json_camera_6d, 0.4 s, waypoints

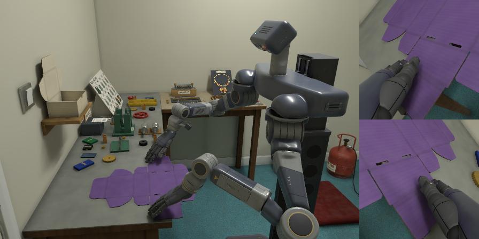R -59 185 1369, 11 90 43, -83 32 -46, 30, tips 56 104 74, 27 144 97, 4 154 101, -18 145 97, -40 121 88. L 1 335 979, 12 94 32, 95 -2 -31, 30, tips 55 -104 74, 27 -144 97, 5 -153 102, -18 -145 98, -39 -121 88. Base. Camera 1466, 0 -93 -36
{"right": {"position": [-0.059, 0.185, 1.369], "rotation": [0.546, 0.303, -0.781, -0.830, 0.320, -0.456], "gripper": 0.030, "thumb": [0.056, 0.104, 0.074], "index": [0.027, 0.144, 0.097], "middle": [0.004, 0.154, 0.101], "ring": [-0.018, 0.145, 0.097], "little": [-0.040, 0.121, 0.088]}, "left": {"position": [0.001, 0.335, 0.979], "rotation": [0.286, -0.341, 0.895, 0.950, -0.020, -0.311], "gripper": 0.030, "thumb": [0.055, -0.104, 0.074], "index": [0.027, -0.144, 0.097], "middle": [0.005, -0.153, 0.102], "ring": [-0.018, -0.145, 0.098], "little": [-0.039, -0.121, 0.088]}, "base": [0.000, 0.000, 0.000]}

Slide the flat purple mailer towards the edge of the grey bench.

{"right": {"position": [-0.056, 0.179, 1.343], "rotation": [0.611, 0.331, -0.719, -0.791, 0.278, -0.545], "gripper": 0.029, "thumb": [0.056, 0.104, 0.074], "index": [0.027, 0.143, 0.097], "middle": [0.004, 0.152, 0.103], "ring": [-0.018, 0.144, 0.097], "little": [-0.040, 0.123, 0.086]}, "left": {"position": [-0.026, 0.325, 0.965], "rotation": [0.381, -0.356, 0.853, 0.920, 0.055, -0.388], "gripper": 0.028, "thumb": [0.056, -0.103, 0.074], "index": [0.027, -0.144, 0.097], "middle": [0.005, -0.152, 0.104], "ring": [-0.018, -0.145, 0.097], "little": [-0.040, -0.123, 0.085]}, "base": [0.000, 0.000, 0.000]}
